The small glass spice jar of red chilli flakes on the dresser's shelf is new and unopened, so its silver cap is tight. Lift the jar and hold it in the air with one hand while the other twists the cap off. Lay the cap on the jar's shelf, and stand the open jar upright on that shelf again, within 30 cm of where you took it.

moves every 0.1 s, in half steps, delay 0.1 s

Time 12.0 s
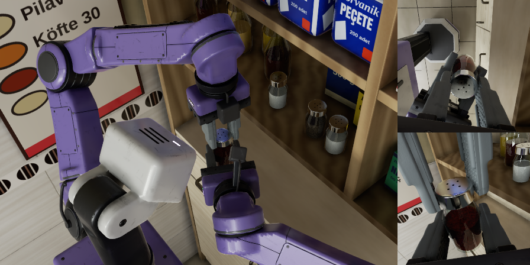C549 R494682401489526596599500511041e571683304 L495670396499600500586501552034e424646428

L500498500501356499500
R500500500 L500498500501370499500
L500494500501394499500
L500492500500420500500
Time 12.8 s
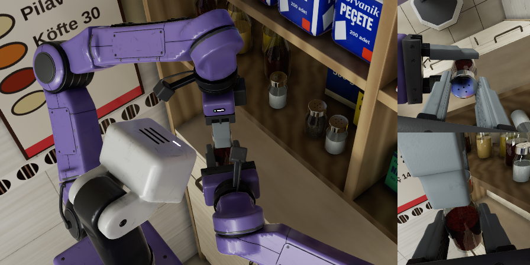C549 R494682401489526596599500511041e571683305 L495668396500600500496500600034e423645426

L499490499
hold
hold
hold
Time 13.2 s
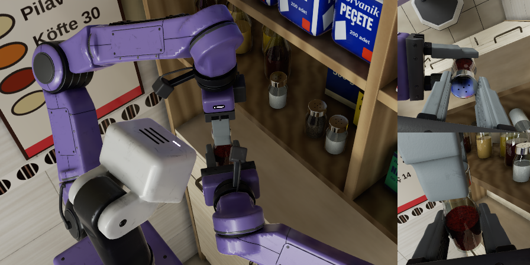C549 R494682401489526596599500511041e571683305 L495666396500600500496500600034e423644425

L501500507503512497509
L501500518506524494500
L501502538513552487500e487524524
L500506557520576483500e477536534
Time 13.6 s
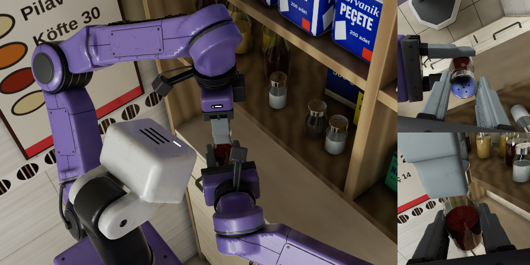C549 R494682401489526596599500511041e571683305 L495666398502600502503498600035e423644425

L501516581533604479500e464554547
L502530602543622478500e450570549
L508548619552632482500e446588556
L515562629558634487500e443600554
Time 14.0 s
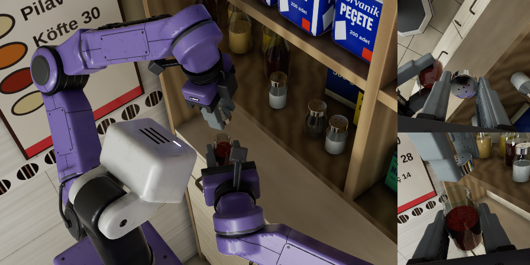C549 R494682401489526596599500511041e571683304 L496669410518597513555479581035e418652432

L522572630561634499500e450594544
L531576625562632509500
L539568610561630519500
L545558594558628527500
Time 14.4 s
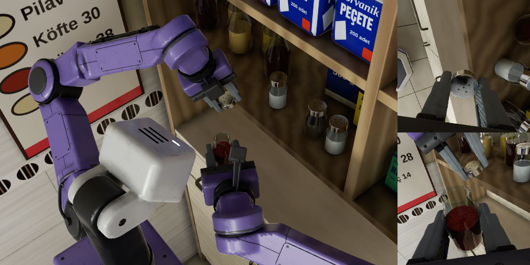C549 R494682401489526596599500511041e571683304 L499681431534591525592462513035e409667439

L548542574554624531500
L546534555551618534500
L541528538541600530500
L532524527532580524500
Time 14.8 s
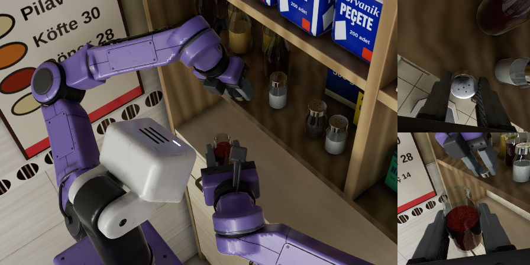C549 R494682401489526596599500511041e571683305 L506688443537589527580485442035e409671441

L523522517521552516500
L513518510513530507500
L506512503
L501508501501504501509
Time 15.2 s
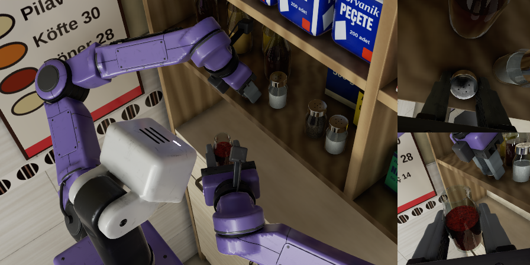C549 R494682401489526596599500511041e571683305 L510691446537589527560499420035e411670442

hold
L499506499499500501500
hold
hold
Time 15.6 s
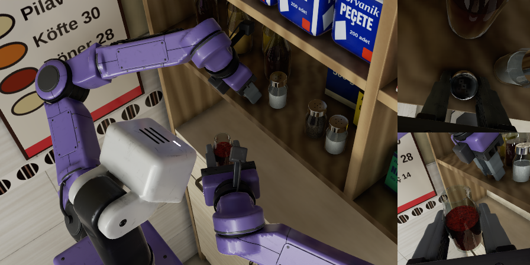C549 R494682401489526596599500511041e571683305 L510692446537589527559500419035e411670442

hold
hold
hold
L500500500500500500500
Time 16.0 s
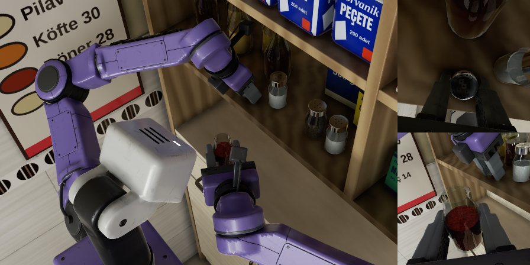C549 R494682401489526596599500511041e571683305 L510692446537589527559500419035e411670442

hold
hold
R500498500
L500500500500500500511
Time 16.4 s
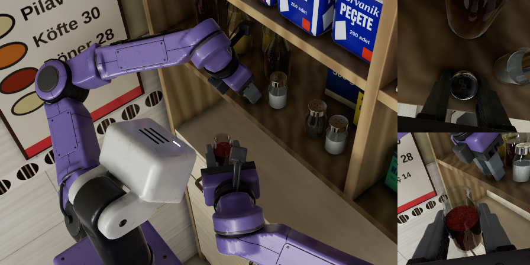C549 R494682401489526596599500511041e571683305 L510692446537589527559500419035e411670442

hold
hold
hold
R501500501500502500500 L499498499
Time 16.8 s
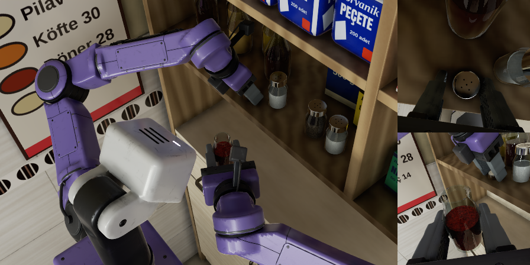C549 R494682401489526596599500511041e571683305 L510692446537589527559500419046e411670442

R507500504500510500500 L496492496
R518502513500524500500 L486482489
R532504524500544500500e469460542 L472468477500498500500
R548506537500566500500e449442565 L449460466
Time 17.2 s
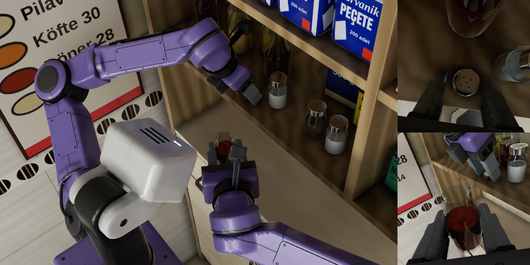C549 R496682402496526596600500504041e570682306 L509691446537589527559500419046e411670442

R565508548500588500500e425426586 L425458453
R579508557501600499500e402418594 L404466452499500501500e452536497
R590506563500606497500e388424594 L390478457e446558500
R593506563500600497500e389442584 L387490471e448574501
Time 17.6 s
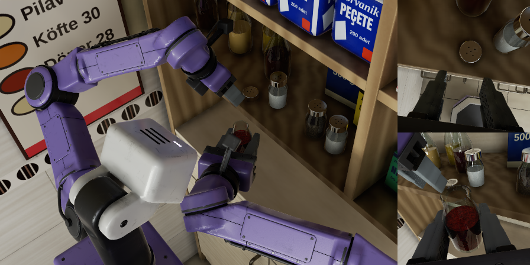C549 R507684410539527588591501459041e560672317 L498684438537589527559500419046e405672440

R592506561500584497500e405466569 L395498491
R586504555501562499500e432488551 L415500508
R578504550501540499500e465508532 L439500521
R568504540e490518518 L460500522
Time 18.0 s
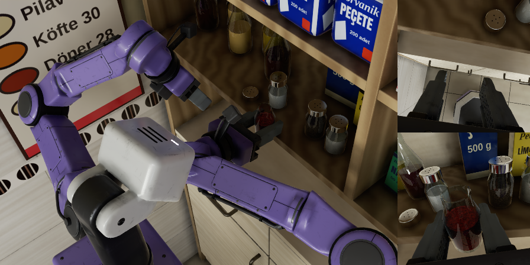C549 R521684420574526562564499423041e544665329 L481683437537589527559499419046e397683440

R555510533 L477500520
R544514527 L489500514
R528514520
R518512513
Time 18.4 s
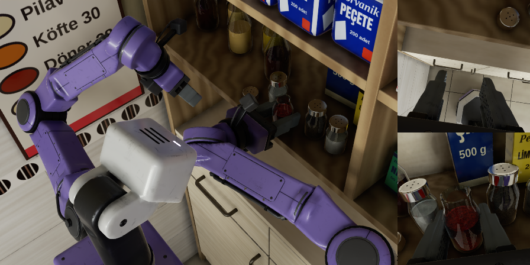C549 R530686425578526558560500420041e543668332 L477683440537589527559500419046e394688439

R508510506
L499500499
hold
hold
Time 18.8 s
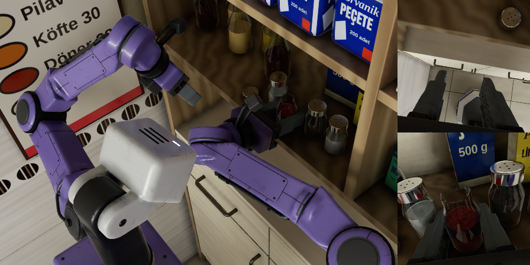C549 R531688427578526558560500420041e544669332 L477683441536589527559500419046e394688439

R499500499500500500510
R499500499500502500506
hold
hold
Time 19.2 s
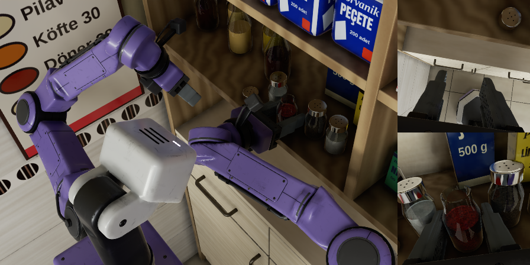C549 R531688426578526557559500420047e544669332 L477683441536589527559500419046e394688439

hold
R496500496
R489496491
R473492479e496492499
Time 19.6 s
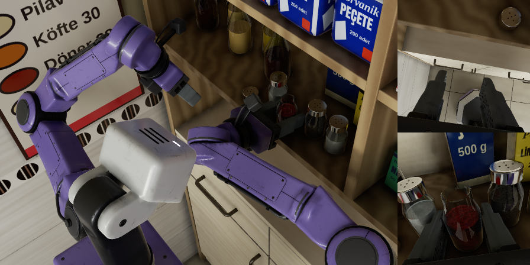C549 R531688426578526557559500419047e544668332 L477683441536589527559500419046e394688439

R456486467e490484499
R434480450e482472496
R418474440500500500500e469456494
R408472433e458446491
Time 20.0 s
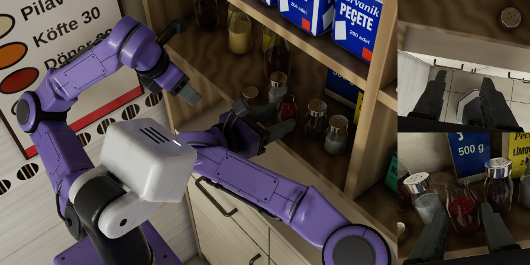C549 R524686421578526557559500420047e542666332 L477683441536589527559500419046e394688439

R410472432e451440487
R424476443e453446487
R445482459
R469490477
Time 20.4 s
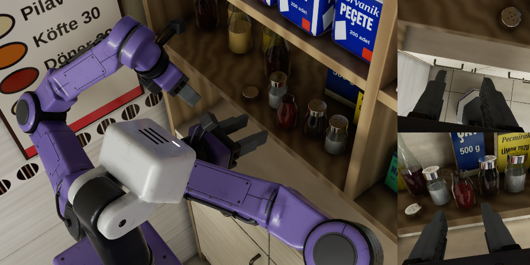C549 R510681411578525558560500420047e535657330 L477683441536589527559500419046e394688439

R486496489
hold
hold
hold
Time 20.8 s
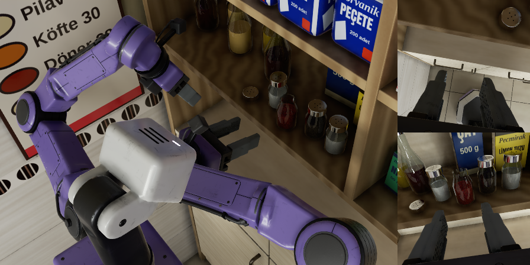C549 R507680409578526557559500419047e532654329 L477683441536589527559500419046e394688439

hold
hold
hold
hold
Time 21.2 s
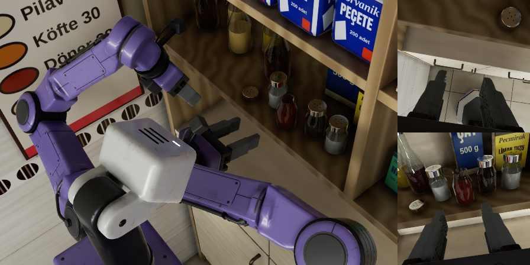C549 R507680409578526557559500419047e532654329 L477683441536589527559500419046e394688439

hold
hold
hold
hold
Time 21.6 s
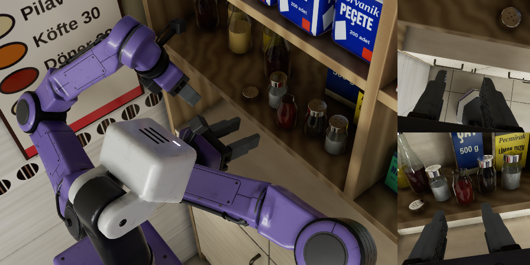C549 R507680409578526557559500419047e532654329 L477683441536589527559500419046e394688439

hold
hold
hold
hold
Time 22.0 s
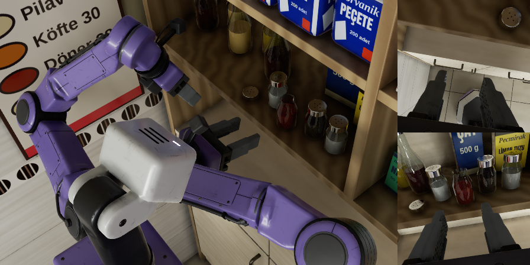C549 R507680409578526557559500419047e532654329 L477683441536589527559500419046e394688439

hold
hold
hold
hold
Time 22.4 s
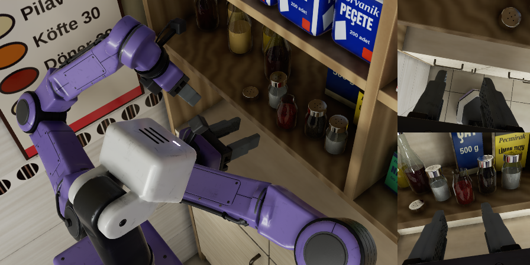C549 R507680409578526557559500419047e532654329 L477683441536589527559500419046e394688439

done
